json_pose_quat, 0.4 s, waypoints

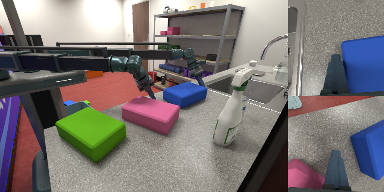R 629 517 42, -3 52 -85, 44 77 46, 0. L 733 844 49, 56 11 -82, -2 -99 -15, 0. Camera 1151 65 378, -73 54 -43, 60 80 -1
{"right": {"position": [0.629, 0.517, 0.042], "rotation": [0.078, -0.214, -0.938, -0.260], "gripper": 0.000}, "left": {"position": [0.733, 0.844, 0.049], "rotation": [0.068, -0.953, 0.033, -0.294], "gripper": 0.000}}

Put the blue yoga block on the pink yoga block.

{"left": {"position": [0.759, 0.793, 0.049], "rotation": [0.040, -0.946, 0.121, -0.298], "gripper": 0.001}}
